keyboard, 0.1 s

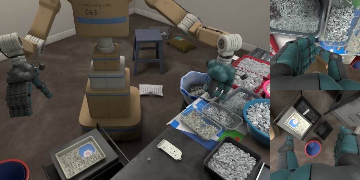R -448 639 703, 23 91 -35, -24 -29 -93, 156, tips 0 -96 181, 43 93 184, 14 93 184, -14 93 184, -43 93 184. L 390 669 803, 0 100 0, -69 0 -72, 0, tips 0 13 181, 43 -8 184, 14 -8 184, -14 -8 184, -43 -8 184. Camera 1457, 0 63 78, 100 0 0

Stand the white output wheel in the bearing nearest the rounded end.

L> f1 s1
